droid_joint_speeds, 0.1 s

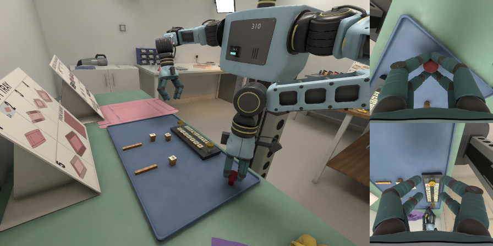R joints 71 79 -84 137 -91 67 56, 330 -183 143, 0 34 -94, -100 0 0, 35, tips 19 -25 131, 19 26 131, -19 25 131, -19 -25 131. L joints 69 69 -97 125 -113 73 101, 353 244 46, 0 0 -100, 76 65 0, 0, tips 20 6 130, 19 -9 130, -19 -7 131, -19 5 131. Torso joints 726. Base. Camera 671 471 374, -49 -75 -44, -85 52 6

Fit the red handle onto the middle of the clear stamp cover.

[0.00, 0.00, 0.00, 0.00, 0.00, 0.00, 0.00, 0.69, 0.000, 0.000, 0.000, 0.000, 0.000, 0.000, 0.000, 0.000, 0.000, 0.000, 0.000, 0.000, 0.15, 0.08, 0.14, 0.17, 0.20, 0.21, 0.01, 1.00, 0.000, 0.000, 0.000, 0.000, 0.000, 0.000, 0.000, 0.000, 0.000, 0.000, 0.000, 0.000, 0.000, 0.000, 0.000, 0.00]
